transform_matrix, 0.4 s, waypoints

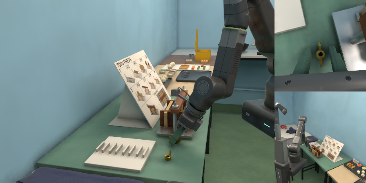R 538 66 18, 41 -30 -86, -60 -80 0, 35. Base. Camera 826 928 438, -18 -95 -26, -98 19 -3
matrix: 0.693 -0.596 0.406 0.538 -0.514 -0.803 -0.301 0.066 0.506 0.000 -0.863 0.018; gripper: 0.035
base: 0.000 0.000 0.000

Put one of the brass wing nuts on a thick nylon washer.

matrix: 0.692 -0.596 0.407 0.539 -0.514 -0.803 -0.301 0.066 0.506 -0.002 -0.862 0.026; gripper: 0.000
